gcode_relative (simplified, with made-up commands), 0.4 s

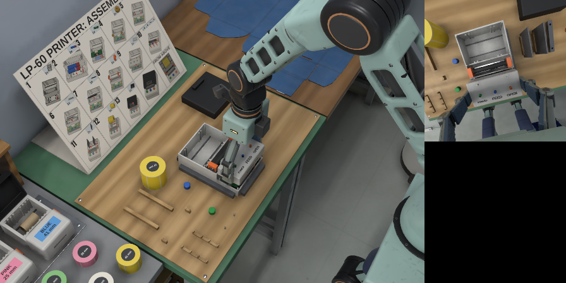R 452 -34 67, 0 0 -100, -1 -100 0, 115. Base. Camera 120 628 1093, 32 -52 -79, -85 -53 0

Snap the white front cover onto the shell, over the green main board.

G91 G1 X1.2 Y-0.2 Z-16.0 A0.0 B0.1 C0.1 S101.3
